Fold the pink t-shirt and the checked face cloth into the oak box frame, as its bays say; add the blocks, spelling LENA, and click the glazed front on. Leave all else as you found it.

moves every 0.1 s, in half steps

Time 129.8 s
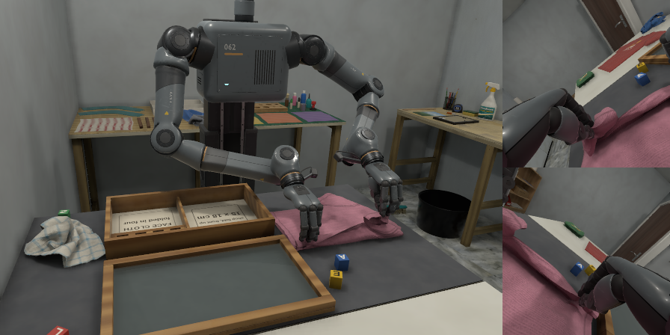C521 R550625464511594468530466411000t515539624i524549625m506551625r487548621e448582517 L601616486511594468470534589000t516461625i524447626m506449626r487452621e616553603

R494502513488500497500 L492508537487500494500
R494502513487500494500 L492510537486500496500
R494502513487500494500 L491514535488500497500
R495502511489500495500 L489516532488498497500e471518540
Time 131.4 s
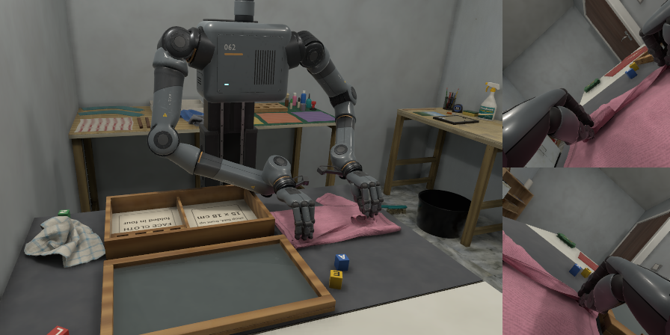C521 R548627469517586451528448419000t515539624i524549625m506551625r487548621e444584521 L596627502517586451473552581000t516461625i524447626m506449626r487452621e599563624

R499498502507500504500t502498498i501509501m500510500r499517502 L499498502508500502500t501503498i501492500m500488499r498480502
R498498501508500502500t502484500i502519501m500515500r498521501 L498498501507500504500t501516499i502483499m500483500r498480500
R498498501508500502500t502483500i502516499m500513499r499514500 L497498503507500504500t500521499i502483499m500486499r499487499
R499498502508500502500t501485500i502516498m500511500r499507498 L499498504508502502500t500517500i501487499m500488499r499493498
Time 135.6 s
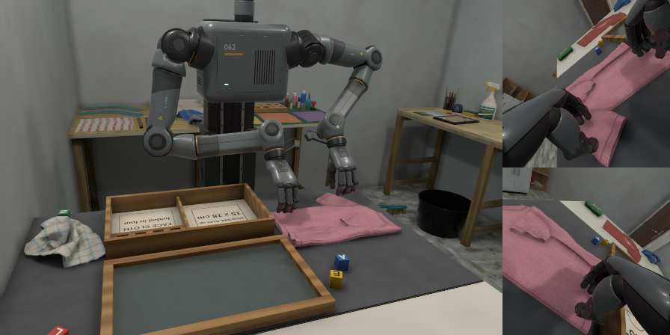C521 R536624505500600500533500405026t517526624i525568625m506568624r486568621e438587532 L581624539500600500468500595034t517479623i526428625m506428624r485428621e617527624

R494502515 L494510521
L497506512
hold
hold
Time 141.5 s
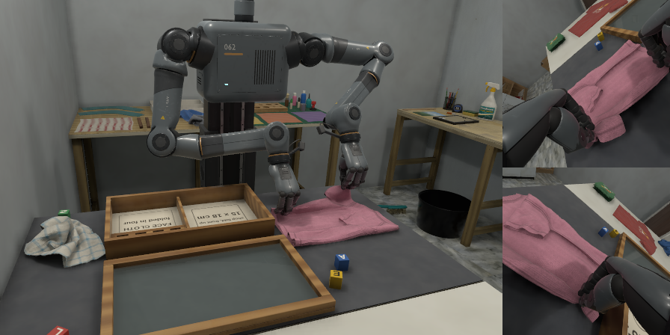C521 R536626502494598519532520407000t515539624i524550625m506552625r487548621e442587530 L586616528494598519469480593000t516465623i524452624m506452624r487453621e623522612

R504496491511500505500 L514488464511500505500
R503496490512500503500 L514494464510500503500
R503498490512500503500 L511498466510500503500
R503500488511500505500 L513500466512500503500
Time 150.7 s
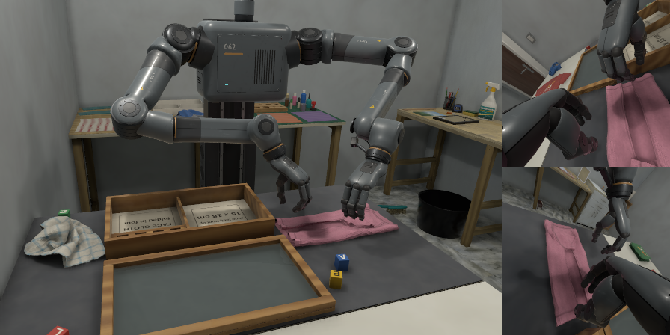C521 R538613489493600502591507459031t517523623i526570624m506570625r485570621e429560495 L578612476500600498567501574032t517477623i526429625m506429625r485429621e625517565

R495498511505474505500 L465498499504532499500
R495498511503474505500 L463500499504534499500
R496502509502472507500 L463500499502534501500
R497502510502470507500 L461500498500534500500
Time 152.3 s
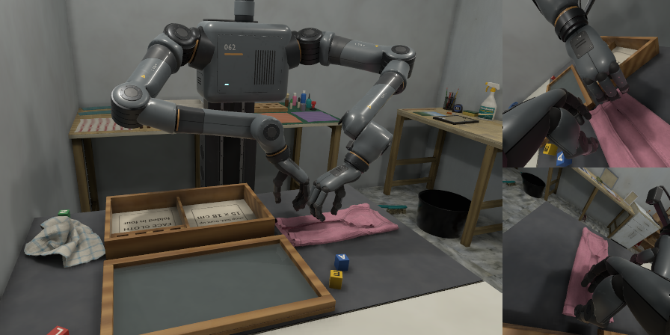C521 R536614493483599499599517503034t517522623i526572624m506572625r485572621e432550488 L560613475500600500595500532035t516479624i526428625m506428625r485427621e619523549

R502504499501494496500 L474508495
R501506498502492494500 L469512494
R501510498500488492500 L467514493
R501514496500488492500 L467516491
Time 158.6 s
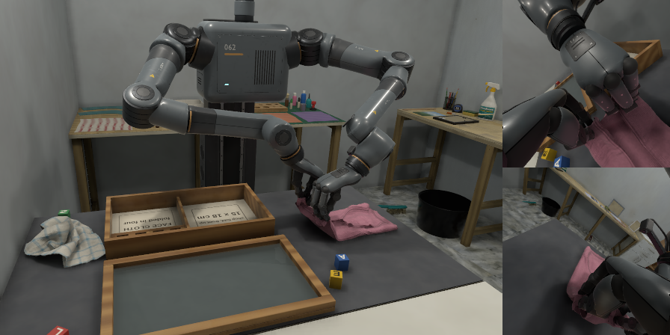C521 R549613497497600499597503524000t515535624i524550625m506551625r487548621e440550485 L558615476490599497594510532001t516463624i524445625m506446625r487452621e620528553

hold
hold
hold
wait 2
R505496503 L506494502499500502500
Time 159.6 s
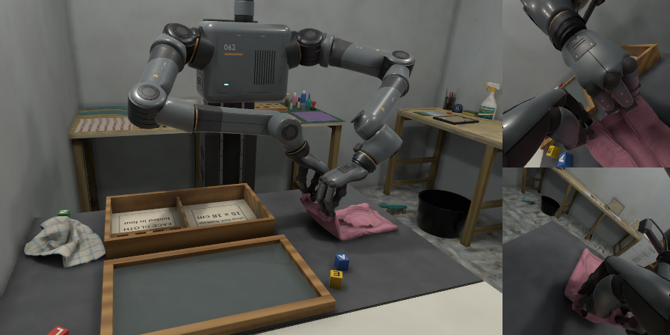C521 R553610498495600499597505523000t515535624i524550625m506551625r487548621e444549484 L563611477486599495594515532001t516463624i524445625m506446625r487452621e622527558

R539476517498502506500 L543476511497500510500e511492528
R539478517498502506500 L543478511497502510500e511494530
R541480517499502504500 L544482514497500510500
R543482518499504504500 L546484514497500510500
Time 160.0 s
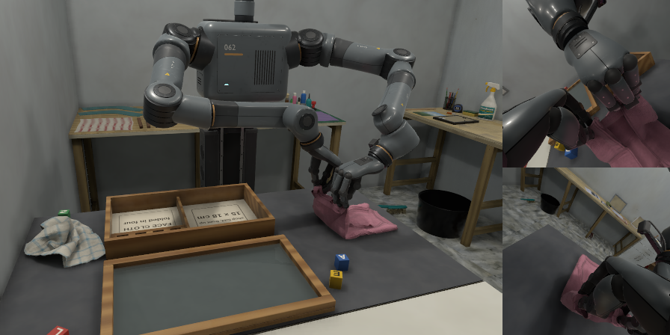C521 R562605502491600498597509522000t515535624i524550625m506551625r487548621e454548484 L572606480479598493592522531001t516463624i524445625m506446626r487452621e624526564

R545484518498504506500 L548486515496500509500
R545488518498504506500 L546488514495500511500
R545492518499504504500 L548492515497500512500
R545498518499504504500 L547498517497500510500
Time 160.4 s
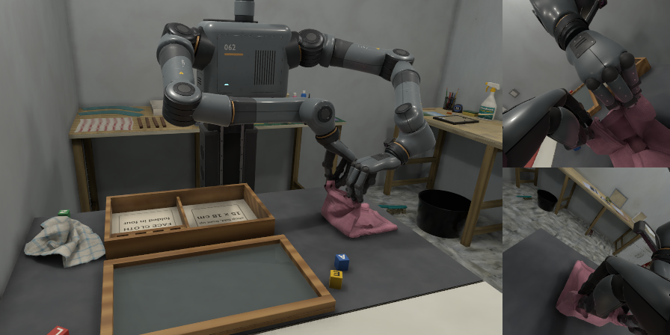C521 R570602505487599498597513519000t515535624i524550625m506551625r487548621e466547485 L580604483472596490591529531001t516463623i524444625m506446626r487452621e625526570

R543504518499506504500 L547504517497500510500e501506511
R542512519499506504500 L545512516497500510500e500508508
R542518519499506502500 L543516516497500510500
R543520518499506502500 L543520516497500510500
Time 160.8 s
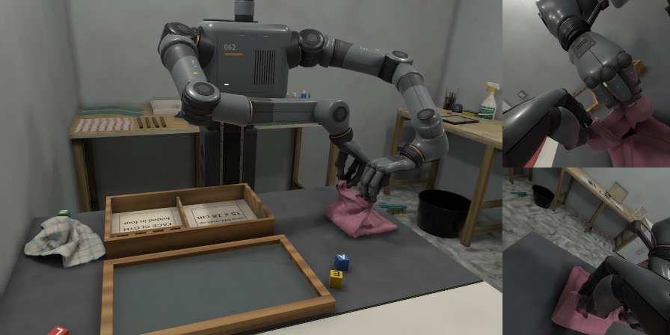C521 R581604509484599498598516515000t515535624i524550625m506551625r487548621e477548489 L591606487465593488588537530001t516462623i524444625m506446626r487452621e626528573

R541522517499506502500 L543522516496500507500e495534511
R537524516499506502500 L540526515496500507500e492544506
R535528515499506502500 L538528514498500508500e490538506
R535530515500506500500 L536530514498500506500e490534497
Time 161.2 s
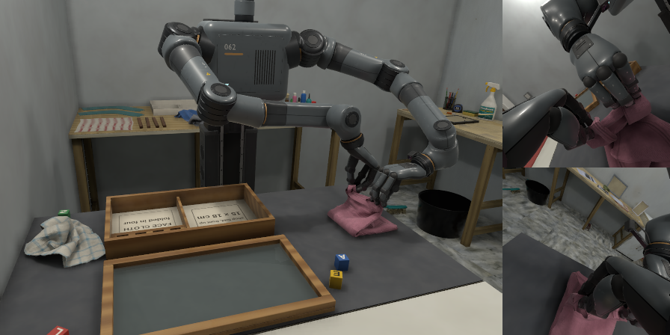C521 R589609512482598498598518510000t515535624i524550625m506551625r487548621e487549495 L600611490459590486585543529001t516462623i524444625m506446626r487452621e624536574

R533534515500506500500e539494525 L534532511498500506500e487536494
R531536514499506502500e542482521 L532534511498500506500e484540492
R531534514499506502500e543480524 L532534511498500506500
R527534513e539482525 L529532510499500504500
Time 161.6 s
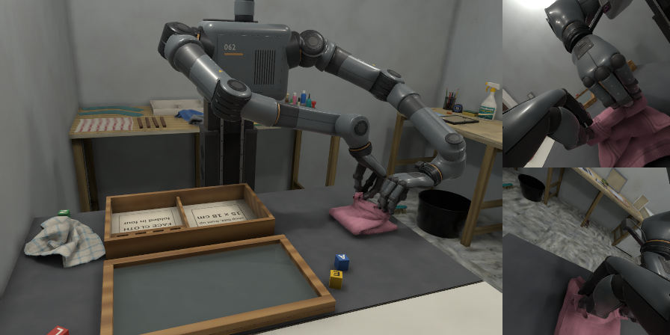C521 R597617515480598499598520506000t515536624i524550625m506551625r487548621e496546500 L607618493455588485583548528001t516462623i524444625m506445626r487452621e621544573

R524530510500504500500e535482524 L525526509499500504500
R517524507500504500500e527490522 L517520507
R511518505500504500500e518494517 L512516503499500502500
R505510503500502500500
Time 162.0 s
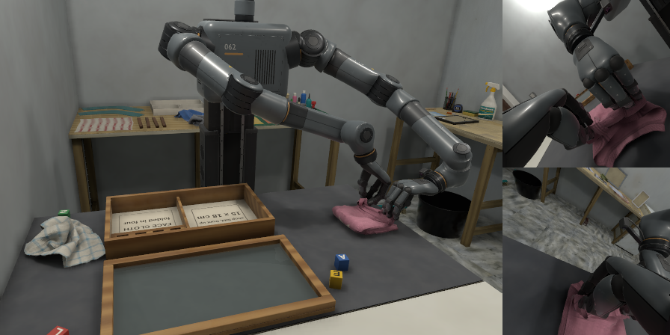C521 R601621517479598499598521504000t515536624i524550625m506551625r487548621e502543505 L611622495453587484582550528001t516462623i524444625m506445626r487452621e619547569

hold
hold
hold
hold
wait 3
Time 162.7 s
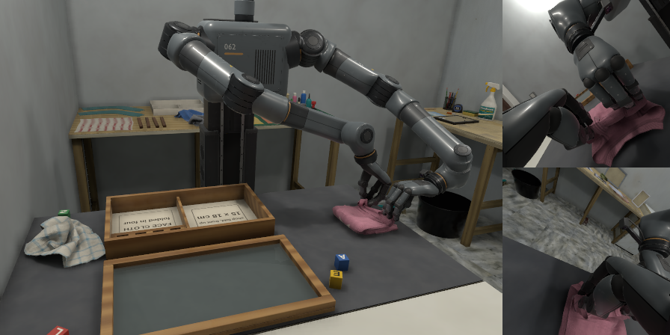C521 R601622517479598499598521503000t515536624i524550625m506551625r487548621e502543505 L611623495452587484582550528001t516462623i524444625m506445626r487452621e619547569

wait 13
L502498499501500496500t504473489
R500500500501500498500t504520492i499491496m500497497r500505500 L502496499502500494500t502484493i499507496m500502497r499492501
R502498501t503502498i501507500m500510500r499512501 L502494501502500492500t501507499i501489500m500486500r498481502
Rt502489500i502518500m500516500r498523502 L502494501502500492500t500523500i502482500m500477499r497471501
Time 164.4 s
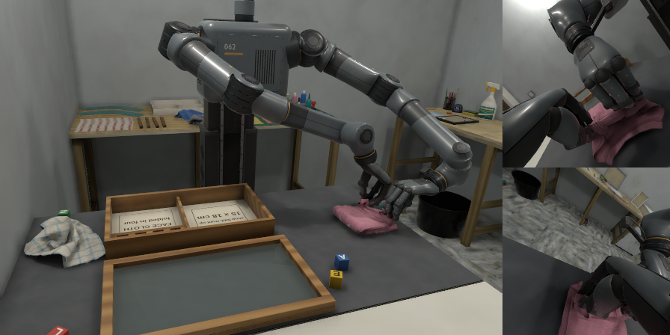C521 R601622517480598499598520503000t515537623i524552625m506554625r487552621e502543505 L612622495456588485584547528003t517461622i525442625m506442625r487444622e620546570

R501498502501500498500t502486501i502517500m500515500r498517501 L502496501502500492500t500528501i502478500m500478499r498479499
R500498500t501486501i501515499m500511500r499509499 L504496501502500492500t500521501m500487499r499489498
R500498500501500498500t500494501i501506500m500505500r500503498 L504496501502500492500t500508500r499493499
R500496500t500499500 L502496501503500495500
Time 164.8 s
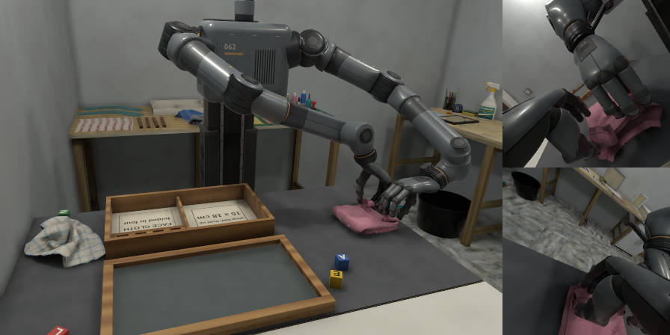C521 R602622517481598500598519504029t517524624i526570624m506569625r486569622e502543505 L613622495460591486586542529049t517487624i526421625m506421624r485424621e621544572

R502496501499500498500 L501496502503500495500m500499500r500497500
R502494501 L501494502502500492500
R499482502501502496500 L500482500503500490500
R496462501502506494500e487476470 L498468499503500488500
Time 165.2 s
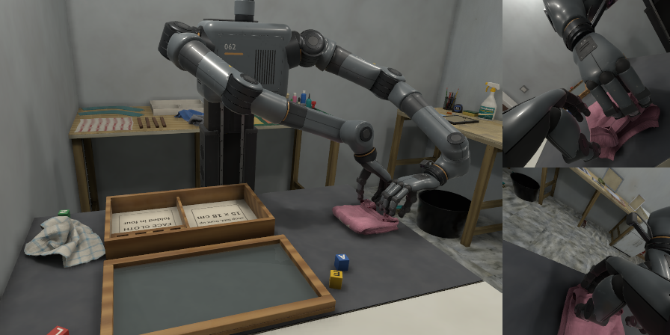C521 R602620517483599500599517503030t517524624i526570625m506570625r485570621e501543504 L614620495466593489588536530051t517487623i527420625m506420624r484420621e622541574

R490444497501508490500e481460456 L496458499507500483500
R482434497499510489500e469462453 L494456498508500479500
R469432494501514490500e456472449 L490464497507500483500
R451436489500518492500 L485478500505500489500
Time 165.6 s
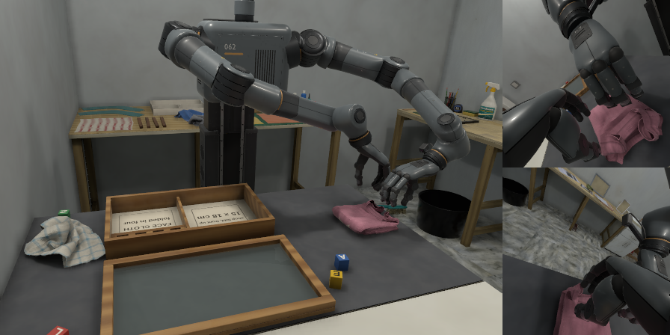C521 R599606517491600500599509495030t517524624i526570625m506570625r485570621e494535493 L613612495478597493592523531051t517487623i527420625m506420624r484420621e626532578

R432442482500518494500 L480486499503500490500
R417446478500520494500e412498450 L474488497503500488500
R406452473500520494500e400508457 L469490498503500488500
R399460469500520494500e396504464 L469492500503500490500
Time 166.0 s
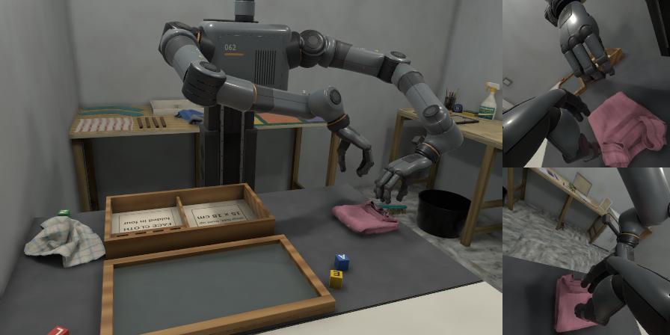C521 R582594512497600500598503480030t517524624i526570625m506570625r485570621e475535483 L608609495486599495594514532051t517487623i527420625m506420624r484420621e626528580

R403468468499520496500e402498472 L473496501502500492500
R409474470501522498500e410494480 L475498500502500492500
R414478467500522500500 L479500501504500493500
R414478465499522502500 L481500501504500493500
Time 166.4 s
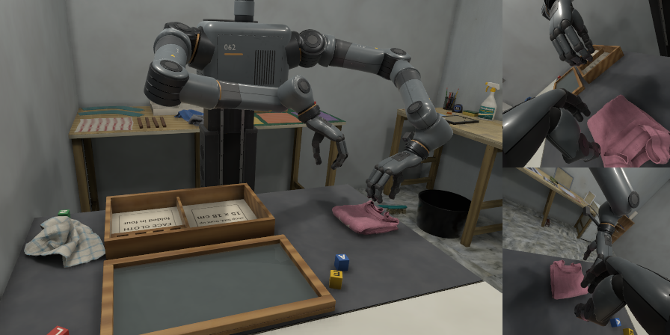C521 R562588506501600500594499465030t517524624i526570625m506570625r485570621e455534478 L603609495492600497594508532051t517487623i527420625m506420624r484420621e627526580

R410482464501524502500 L479502503502500492500
R410482464501524502500 L479502503502500492500
R409484461499524502500e411478510 L478502505502500492500
R415486461499522502500e413476514 L481502503502500494500
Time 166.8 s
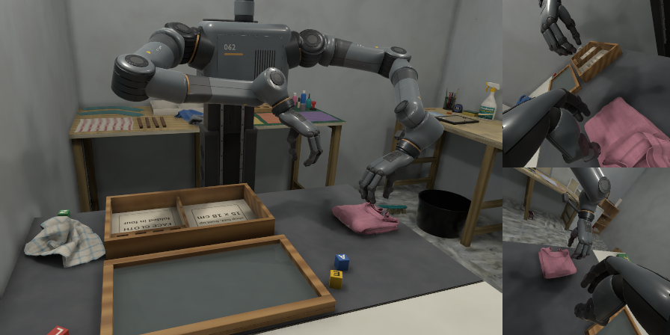C521 R543583498501600500586499449030t517524624i526570625m506570625r485570621e435531479 L598609496498600499595502532051t517487623i527420625m506420624r484420621e627525580

R439492474501516502500e439480513 L487502503501500496500
R463498484501508502500 L494502500
R478498488499506502500 L498502501501500498500
R480498489499506502500 L496502501
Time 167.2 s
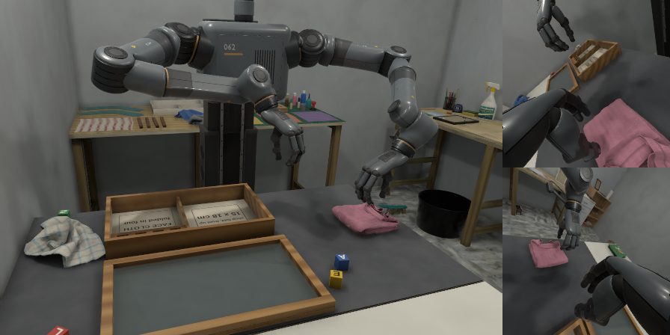C521 R533582494501600500581499442030t517524624i526570625m506570625r485570621e425528482 L597610496501600500595499532051t517487623i527420625m506420624r484420621e627525580

R480498491499506502500e474524514 L496500501501500498500
R479498492500504500500e477554525 L494500500
R484496498e480610546 L494500500501500498500
R479496492498504499500e485660581 L496500501
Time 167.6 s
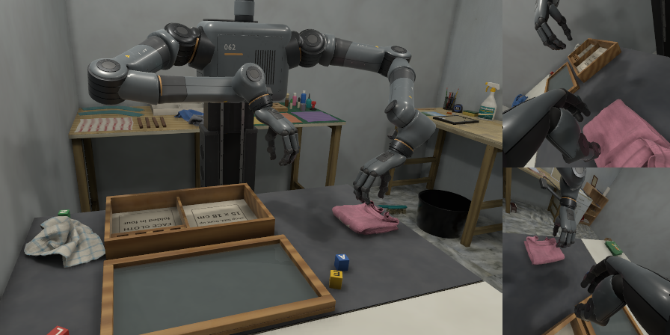C521 R529581492500600500579500439030t517524624i526570625m506570625r485570621e420540488 L596610496502600500595498532051t517487623i527420625m506420624r484420621e627525580

R465496483500510500500e494680618 L495502503501500496500
R452496477500514500500e513672646 L491502504503500495500
R446498476498516501500e537648657 L489500503
R439498472498516501500e564622666 L489502501501500496500
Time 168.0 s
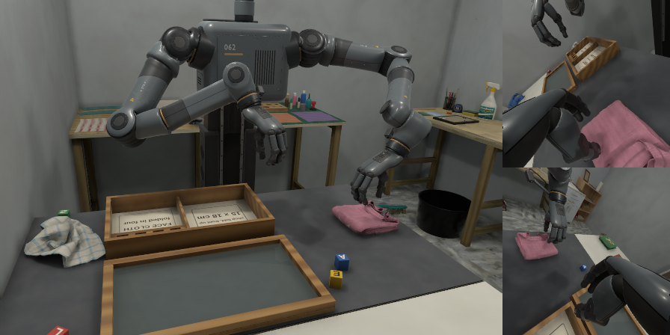C521 R519580488501600500574499433030t517524624i526570625m506570625r485570621e422575516 L594610497505600502595495532051t517487623i527420625m506420624r484420621e627524580

R429498465499516502500e594598678 L489504501502500494500
R415500461499518502500e615566669 L487504503
R410502458499518502500e618532634 L487502503501500496500
R410502458499518504500e605510588 L485504502501500496500
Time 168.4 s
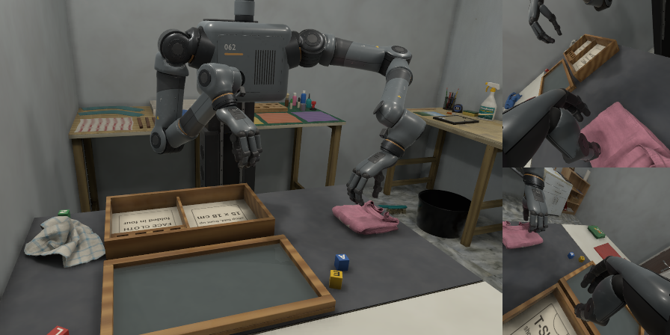C521 R504580481501600501566500425030t517524624i526570625m506570625r485570621e444590550 L592611497507600503594492532051t517487623i527420625m506420624r484420621e627524579

R410502458499516504500e585500547 L485504502501500496500
R412500456498516501500e552498514 L487504503501500496500
R412500456498516501500e511500490 L487504501501500496500
R412500456499516502500e466502472 L487504501501500496500
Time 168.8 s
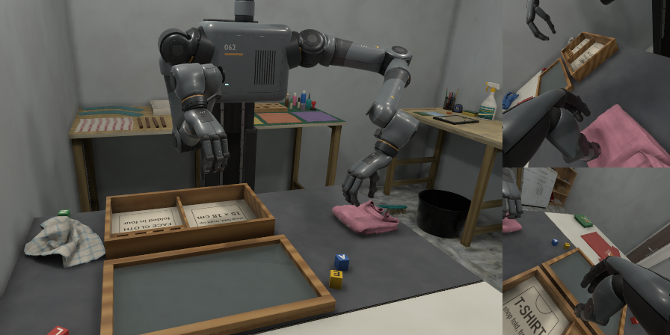C521 R482581471501600500555500416030t517524624i526570625m506570625r485570621e455590556 L589612498511599503594489532051t517487623i527420625m506420624r484420621e627525579

R412500456499516502500e428502467 L487504503501500496500
R410500458500516500500e404496471 L489504503501500496500
R409500460500516500500e396490477 L489504501501500496500
R411500460498514499500e401482484 L491504502501500496500
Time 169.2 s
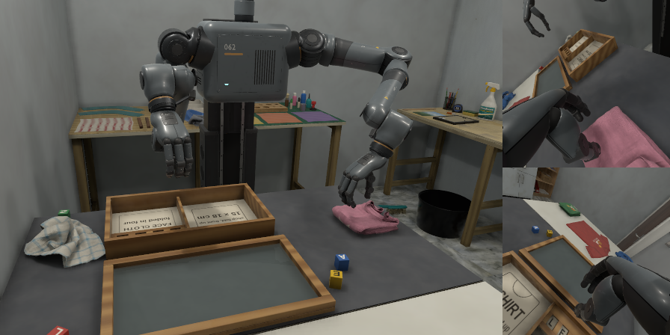C521 R463581462500600501545501411030t517524624i526570625m506570625r485570621e437589549 L586613498514599504594486532051t517487623i527420625m506420624r484420621e627525578

R411500462498512501500e430484490 L491506502
R410504464499512502500e463488490 L494506500501500498500
R412510464500510500500 L494506500
R414512465500508500500 L494506500502500499500
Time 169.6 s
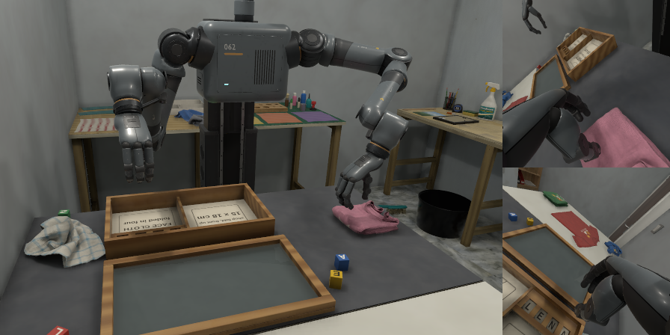C521 R444581454500600501537500407030t517524624i526570625m506570625r485570621e426587547 L585614498515599505593484532051t517487623i527420625m506420624r484420621e627526577

R421514469500508500500 L494506500
R432512474498506501500 L496504501
R449508480498504501500 L498504501
R468504489
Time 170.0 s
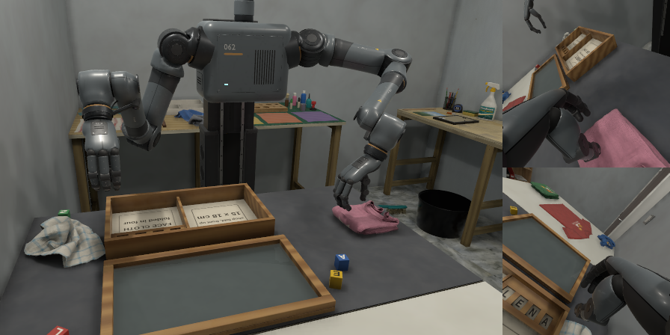C521 R429584448500600500533500406030t517524624i526570625m506570625r485570621e423585545 L584615498516599506593483531051t517487623i527420625m506420624r484420621e626527576

R486502496500502500500
hold
L500500500501500498500
hold
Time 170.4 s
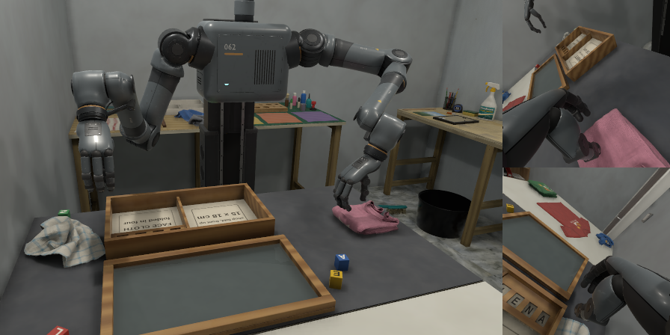C521 R427584448500600500532500405030t517524624i526570625m506570625r485570621e422585544 L584615499516599506593483532051t517487623i527420625m506420624r484420621e626527576

hold
L496504499t500494500i500505500m500505500r500505500
L494508498
L492514498501500498500i500505500m500505500r500505500
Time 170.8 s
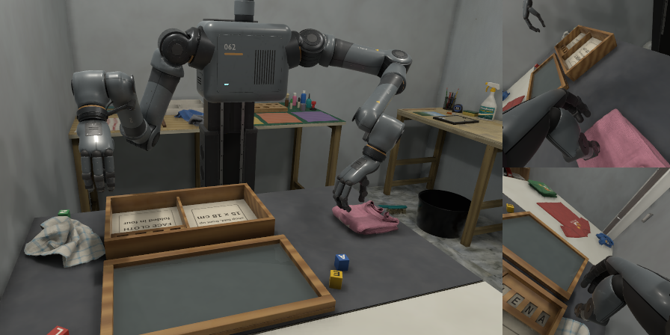C521 R427584448500600500532500405030t517524624i526570625m506570625r485570621e422585544 L583616498517598506593482531043t517483624i526423625m506423624r485424621e626528576

L490520497t500496500i500504500m500504500r500504500
L490524497501500498500t500495500i500504500m500501500
L492524498501500496500t500499500i500502500m500502500
L494524498t500496500i500503500m500502500
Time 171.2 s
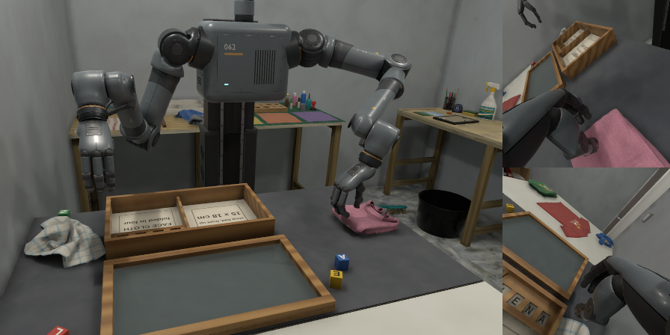C521 R427584448500600500532500405030t517524624i526570625m506570625r485570621e422585544 L581621498519598507593480531035t517479624i526428625m506426624r485427621e625531574

L498526501501500498500t500501500i500500499m500501500
L499528502i500499500
L500526500t500501500i500499500e496508491
L500524500
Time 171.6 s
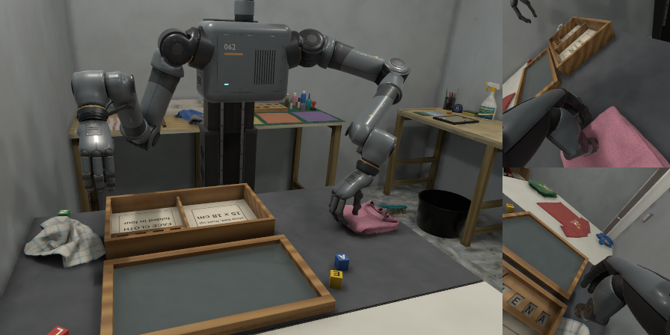C521 R427584448500600500532500405030t517524624i526570625m506570625r485570621e422585544 L581627498519598507593479531035t517479624i526427625m506427624r485427621e624534572

L500522500
L500518500
L500512500
L500506500
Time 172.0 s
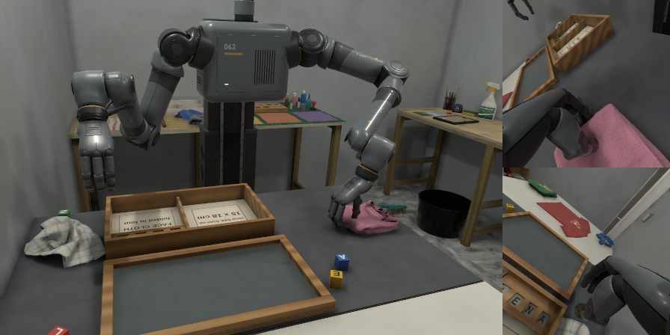C521 R427584448500600500532500405030t517524624i526570625m506570625r485570621e422585544 L581630498519598507593479531035t517479624i526428625m506427624r485427621e624536571

hold
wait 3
Lt500495500i500504500m500504500r500505500
L502502501m500505500
L504502501t500495500i500505500r500505500
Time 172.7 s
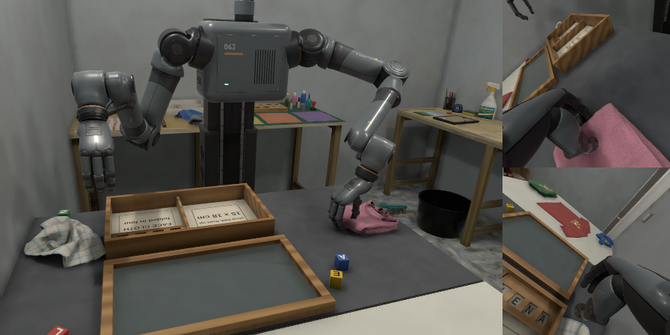C521 R427584448500600500532500405030t517524624i526570625m506570625r485570621e422585544 L581631498520598507593479531029t517476624i526431625m506430624r485431621e624536571

L504502501t500495500i500505500m500505500r500506500
L504502501m500505500
Lt500496500i500505500m500505500r500506500
L504502501t500495500i500505500m500505500r501506500
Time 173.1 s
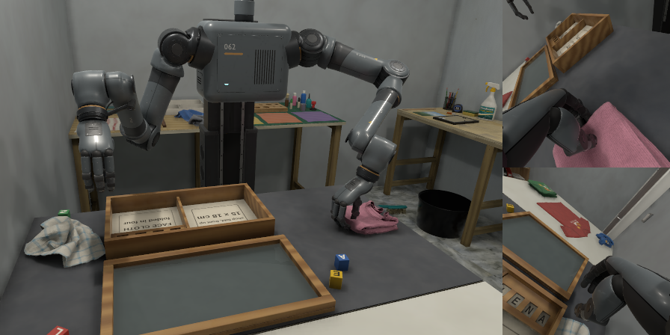C521 R427584448500600500532500405030t517524624i526570625m506570625r485570621e422585544 L582631498519598507593479531020t517473624i525436625m506436625r486437621e624536571

Lt500495500i500505500m500505500r501506500
L504502501t500494500i500505500m500505500r501506500
L503502503t500494500i500505500m500505500r501506500
L503502503t500493499i499505500m500505500r501506500
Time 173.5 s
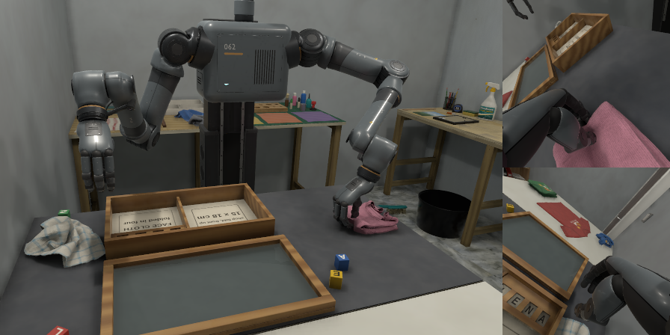C521 R427584448500600500532500405030t517524624i526570625m506570625r485570621e422585544 L583631498520598507593479531011t517469624i525441625m506442625r487444621e624535572

L504502501t500492499i499506500m500505500r501506499
Lt500492499i499506500m500505500r501506499
L504504501t500497499i499507499m500506499
Li499508498m500506499
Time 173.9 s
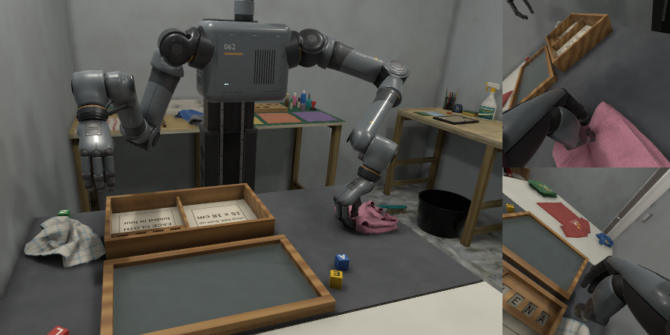C521 R427584448500600500532500405030t517524624i526570625m506570625r485570621e422585544 L583631498520598507593479531004t516467625i524445626m506446625r487451621e624535572

Lt500495499
Lt502484496i499508497m500503498
Lt503473491i499513494m500505496
Lt504466486i499517492m500508495
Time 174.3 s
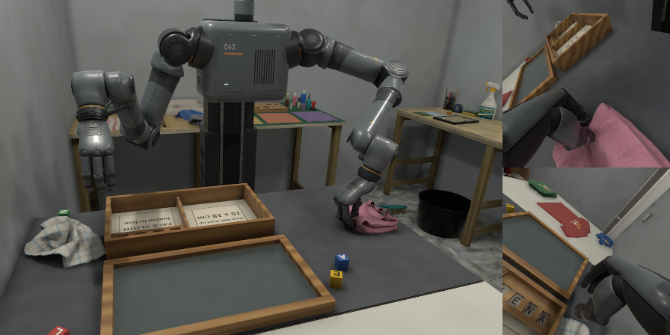C521 R427584448500600500532500405030t517524624i526570625m506570625r485570621e422585545 L583631499520598507593479531001t516465624i524448625m506447625r487452621e624535572

hold
hold
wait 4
L504494501499500502500
L506486502499500504500
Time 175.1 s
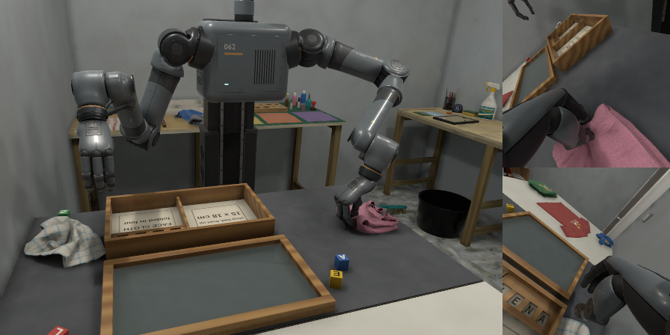C521 R427584448500600500532500405030t517524624i526570625m506570625r485570621e422585544 L584630499519598507593480531000t516464624i524448625m506447625r487452621e624535572

L512474503498500506500
L513464506496500507500
L515456506496500507500
R500500500 L515452506498500508500
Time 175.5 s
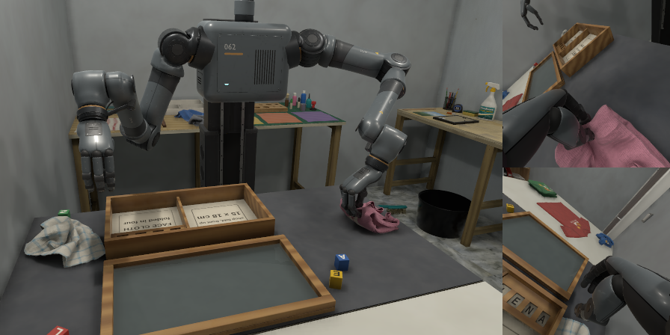C521 R427584448500600500532500405030t517524624i526570625m506570625r485570621e422585544 L586622500514599504594486532000t515464624i524448625m506447625r487452621e626530576

L517452505498500508500
L519452507497502510500
L519452507497500510500
L517450507498500508500
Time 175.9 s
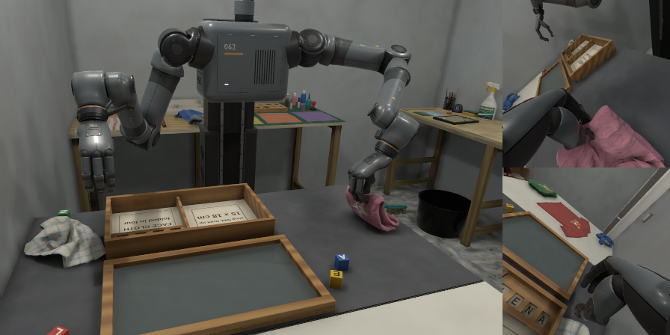C521 R427584448500600500532500405030t517524624i526570625m506570625r485570621e422585544 L590612501507600502594492532000t515464624i524448625m506447625r487452621e627524581

L515450506498500508500
L512450503498500508500
L508450502498498508500
L506448502498496508500
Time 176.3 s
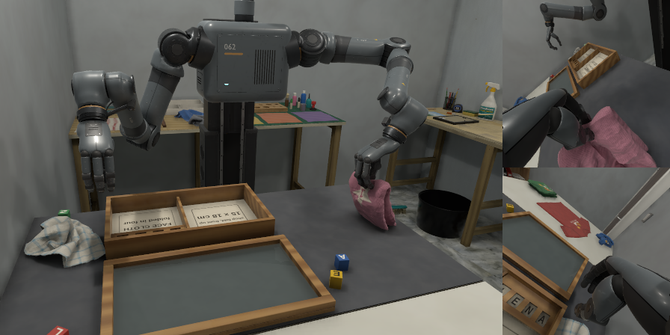C521 R427584448500600500532500405030t517524624i526570625m506570625r485570621e422585544 L592601501502600500594498533000t515464624i524448625m506447625r487452621e628518586

L504446501498494508500e498464514
L504446501498494506500
L502448499498494506500
L502452499498494508500
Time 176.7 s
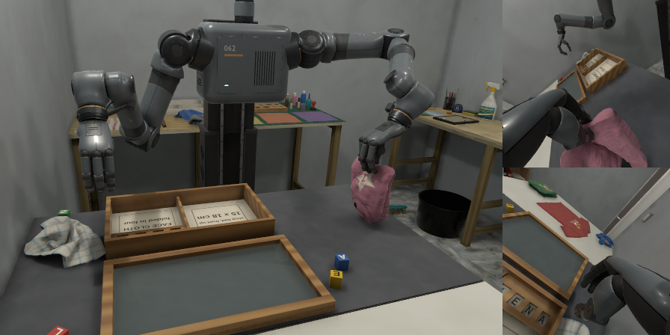C521 R427584448500600500532500405030t517524624i526570625m506570625r485570621e422586544 L593589501497600498593503537000t515463624i524448625m506447625r487452621e627511589

L499458498498486508500
L493462496497478505500
L482466491497472505500
L473468487497470505500
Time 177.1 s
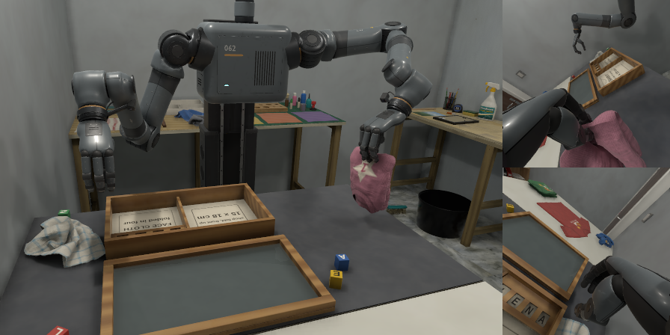C521 R427584448500600500532500405030t517524624i526570625m506570625r485570621e422586544 L591582500494600496586508550000t515463624i524448625m506446625r487452621e626505593

L463470484497470505500
R500500500 L456472480497472505500
L456478480497474503500
L458482481497476503500
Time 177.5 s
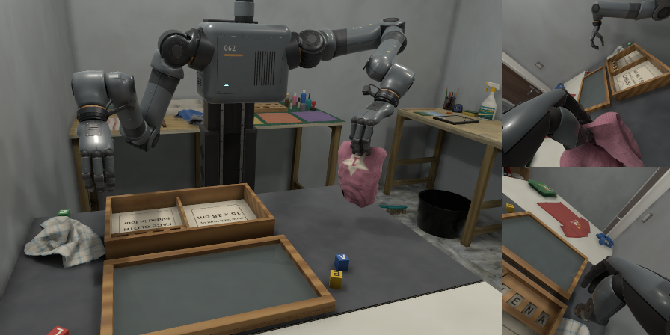C521 R427584448500600500532500405030t517524624i526570625m506570625r485570621e422586544 L581576495492599491572512569000t515463624i524448625m506446625r487452621e625502595

L463488484499480504500
L472492488499486504500
L485496494
L494498498
